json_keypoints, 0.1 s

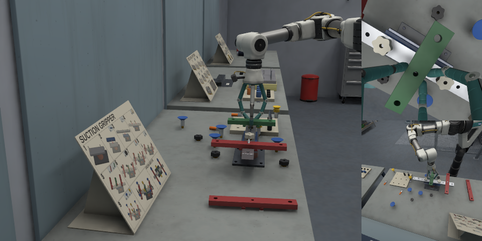R 296 -492 150, 0 1 -100, -42 -91 -1, 29, tips 0 -33 199, 10 10 197, -12 9 196. Base. Camera 969 981 603, -25 -93 -27, -97 26 0
{"arm": {"points": [295.5, -494.1, 270.1, 306.2, -470.2, 150.5, 285.9, -514.6, 149.8], "thumb": [0.0, -33.0, 198.8], "index": [10.3, 9.7, 196.6], "middle": [-12.1, 9.4, 196.5]}, "base": [0.0, 0.0, 0.000]}

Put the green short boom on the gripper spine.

{"arm": {"points": [301.0, -491.2, 266.7, 309.5, -472.9, 147.2, 295.2, -503.4, 146.2], "thumb": [0.0, -1.3, 189.0], "index": [12.2, -10.4, 193.3], "middle": [-13.4, -10.1, 193.0]}, "base": [0.1, 0.1, 0.000]}
